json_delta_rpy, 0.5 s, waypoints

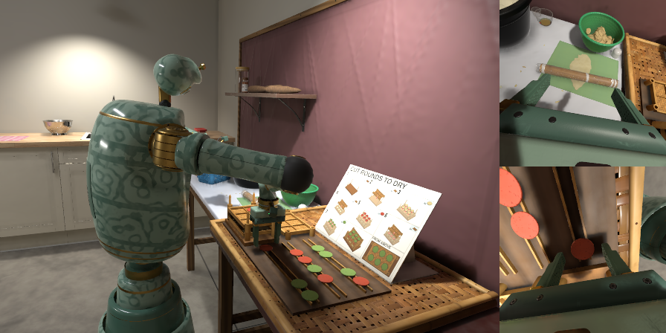R 394 -143 76, -1 -1 -100, -100 -1 1, 66. L 461 403 204, 77 4 -64, 5 -100 -1, 110. Base. Camera -45 -1102 563, 35 91 -21, 93 -35 3

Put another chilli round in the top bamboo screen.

{"right": {"position": {"x": -0.6, "y": 0.0, "z": -18.2}}, "left": {"position": {"x": 0.1, "y": 0.1, "z": -0.2}}, "base": {"forward": 0.1, "left": -0.2, "turn_left": 0.0}}
